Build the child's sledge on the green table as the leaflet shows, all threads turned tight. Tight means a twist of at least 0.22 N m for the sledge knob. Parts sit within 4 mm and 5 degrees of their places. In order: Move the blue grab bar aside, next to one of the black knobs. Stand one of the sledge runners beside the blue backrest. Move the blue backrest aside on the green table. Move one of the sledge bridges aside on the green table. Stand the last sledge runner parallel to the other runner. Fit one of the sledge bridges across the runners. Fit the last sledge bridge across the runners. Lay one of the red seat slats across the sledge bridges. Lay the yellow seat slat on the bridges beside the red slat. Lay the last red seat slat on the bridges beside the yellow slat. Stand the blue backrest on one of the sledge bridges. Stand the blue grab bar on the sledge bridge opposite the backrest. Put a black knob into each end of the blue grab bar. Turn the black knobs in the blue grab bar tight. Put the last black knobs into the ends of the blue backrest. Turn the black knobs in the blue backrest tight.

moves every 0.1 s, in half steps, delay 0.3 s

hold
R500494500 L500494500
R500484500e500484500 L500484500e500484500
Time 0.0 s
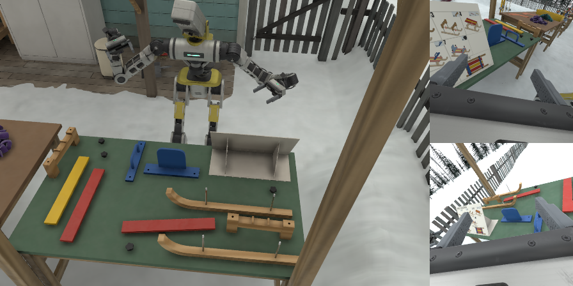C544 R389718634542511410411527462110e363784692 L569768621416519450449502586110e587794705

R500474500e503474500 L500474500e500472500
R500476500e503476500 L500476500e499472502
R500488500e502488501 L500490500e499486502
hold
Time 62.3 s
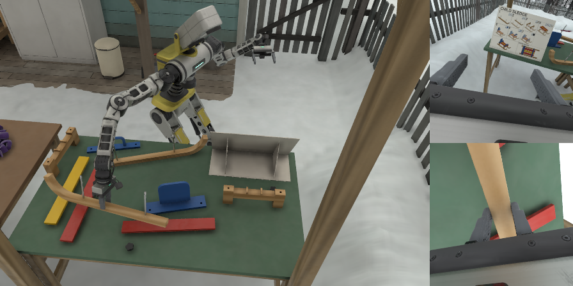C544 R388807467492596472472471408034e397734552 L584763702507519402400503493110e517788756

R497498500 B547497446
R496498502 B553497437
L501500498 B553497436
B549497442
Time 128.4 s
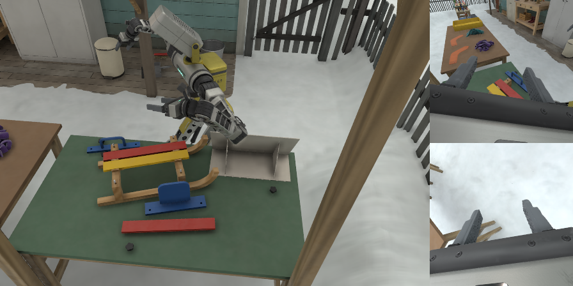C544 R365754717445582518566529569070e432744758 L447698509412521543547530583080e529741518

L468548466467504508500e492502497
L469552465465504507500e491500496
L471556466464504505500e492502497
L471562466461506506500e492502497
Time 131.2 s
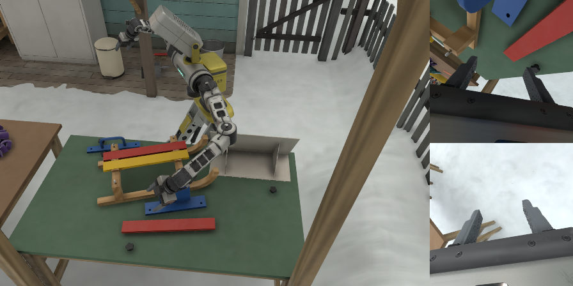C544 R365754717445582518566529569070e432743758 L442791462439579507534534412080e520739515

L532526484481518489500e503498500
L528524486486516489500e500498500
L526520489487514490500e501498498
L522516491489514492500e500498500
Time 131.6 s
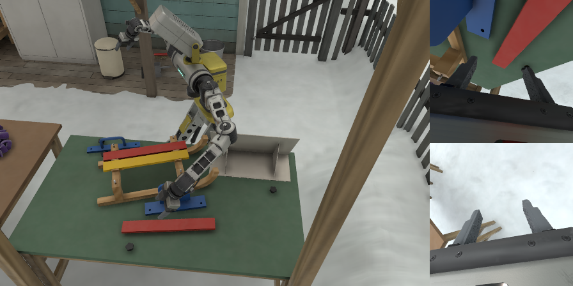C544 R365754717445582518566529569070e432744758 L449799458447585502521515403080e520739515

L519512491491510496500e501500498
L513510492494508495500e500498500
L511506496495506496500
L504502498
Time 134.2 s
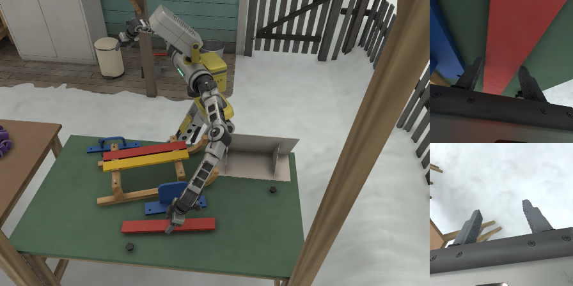C544 R365754717445582518566529569070e432743758 L457823454455589497506500400056e512744514

L500500500500500500490
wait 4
L500490500
L500476503
L496450509
L490430520500498500500
L484410528
L482402534502498501500
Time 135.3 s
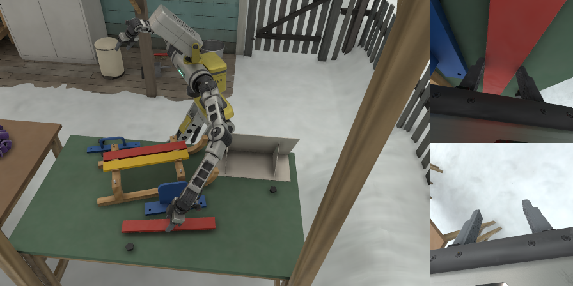C544 R365754717445582518566529569070e432743758 L457821454455589497506500400056e514743514

L481400539500496503500
L479404542
L476412549500496500500
L469424559502496501500
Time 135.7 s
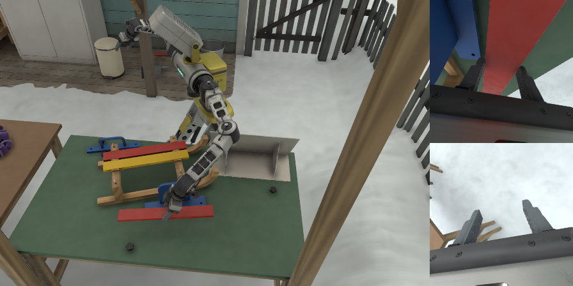C544 R365754717445582518566529569070e432743758 L454804460455589497507500400056e523738516

L463448574502494501500
L458470584502492501500
L454486593500492500500
L453494594500494500500
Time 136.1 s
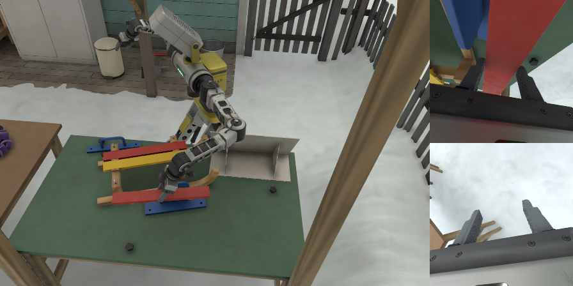C544 R365754717445582518566529569070e432743758 L449785470455589495511500401056e530737518

L451498596502494501500
L451502596502492501500
L454510593502492501500
L458518584502494501500
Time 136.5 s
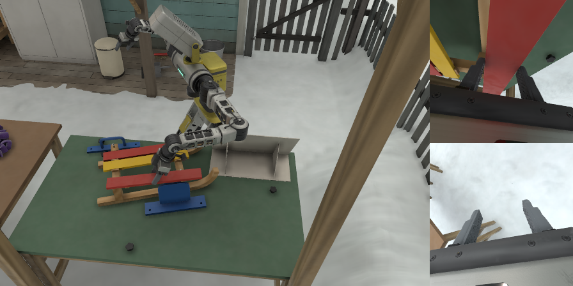C544 R365754717445582518566529569070e432743758 L440781489456589492516499401056e532737519

L472528559503496500500
L484530535
L494520515500500500500
hold
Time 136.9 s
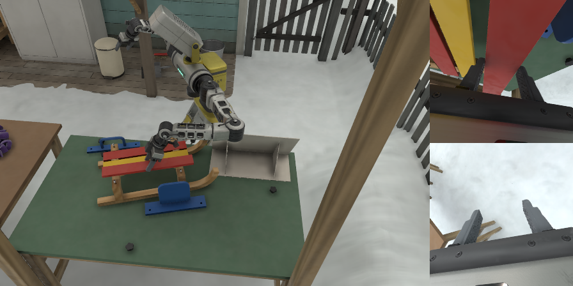C544 R365754717445582518566529569070e432743758 L430783508455589490522500402056e527736517

hold
hold
hold
L498508499512500504500
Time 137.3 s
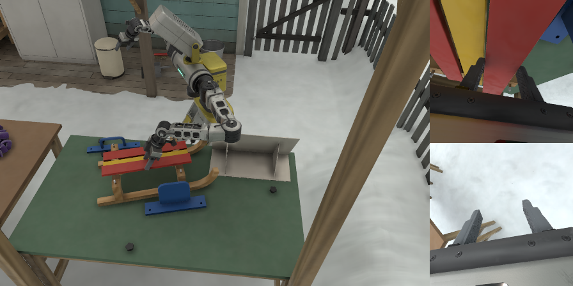C544 R365754717445582518566529569070e432743758 L428788513456589490523500403056e524737516

L496516499523500509500
L497520498523500509500
L498518499514500508500
L500516500
L503514500
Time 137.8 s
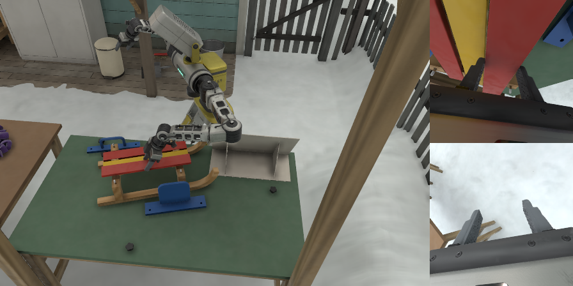C544 R365754717445582518566529569070e432743758 L428789513454589495523506403056e525737517

L504510501501498498500
L504506501502498497500
L503504500501500496500
L501504496
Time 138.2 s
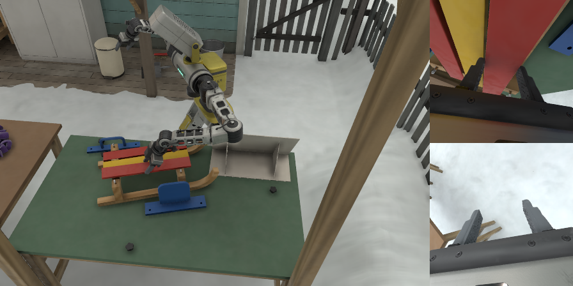C544 R365754717445582518566529569070e432743758 L427793513450587503522516404056e526737517

L499504494497500498500
L500506497494500498500
L498508499
L500510500
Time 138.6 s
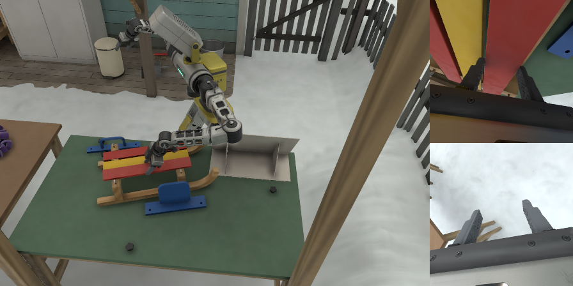C544 R365754717445582518566529569070e432743758 L428795512452588503523516404056e526737517

L500508500
hold
hold
L501498498
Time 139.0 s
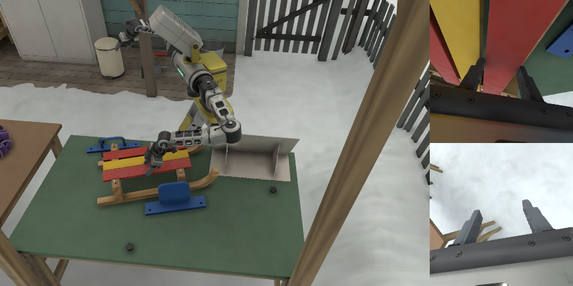C544 R365754717445582518566529569070e432743758 L428797512453588501523513404056e525738516

L501500498500500500515
hold
hold
hold
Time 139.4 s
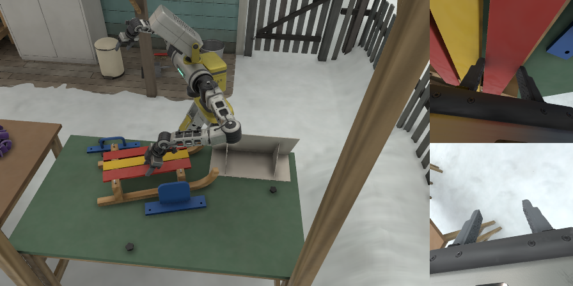C544 R365754717445582518566529569070e432743758 L428797512453588501523513404058e525738516

L500498500
L500488500
L503476500
L510466493500500497500
L523462482498502493470
L545466466497504490500
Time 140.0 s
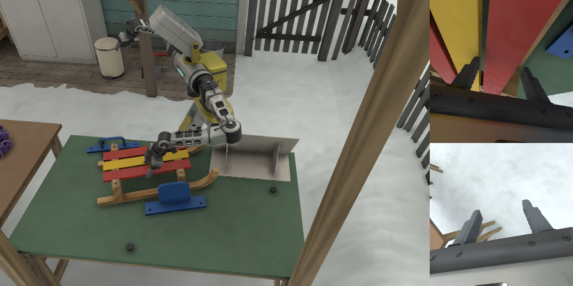C544 R365754717445582518566529569070e432743758 L428797512453588501523513404071e525738516

L566476452495504486500
L578484441493504485500
L582488439495506484500
L584492437493506482500
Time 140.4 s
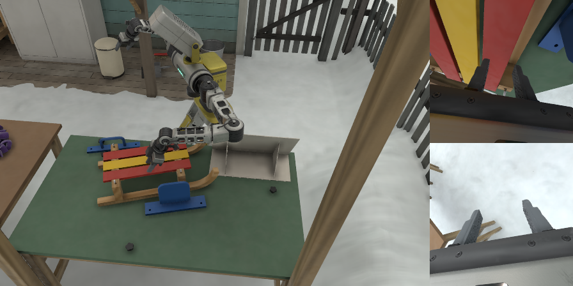C544 R365754717445582518566529569070e432743758 L433789508457590500522511403041e528737518

L580494442493504482500
L566496452495504486500
L546498464497504490500
L524500481
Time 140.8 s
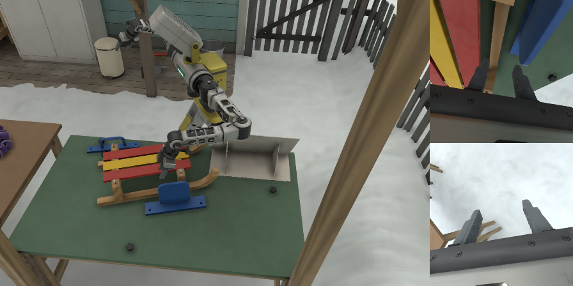C544 R365754717445582518566529569070e432743758 L448786497466594498520505402041e536736521

L508500493500500497500
L500500500
hold
L499502502499500502500
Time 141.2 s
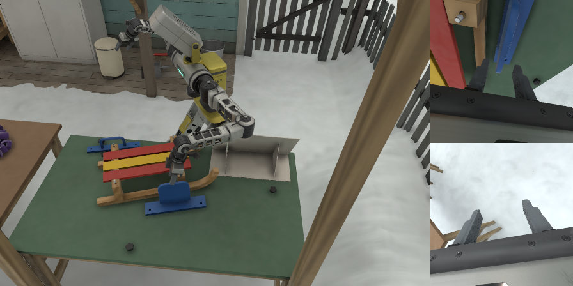C544 R365754717445582518566529569070e432743758 L460785488474596496517500401041e539736523

L497518500497500510500e512506507
Re498504499 L496536499497498518500e524508515
L494550498497498520500
L494554498496500519500
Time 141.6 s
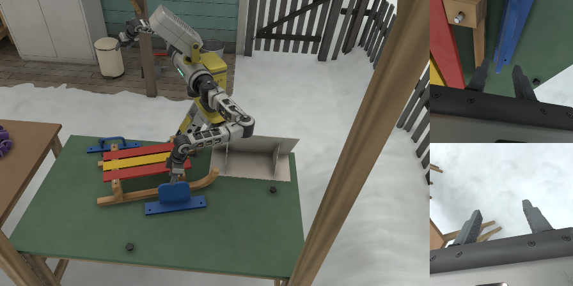C544 R365754717445582518566529569070e432743758 L460785488474597496517500401041e539736523

L498556499
L500546500499500504500
L500534500
L500522500
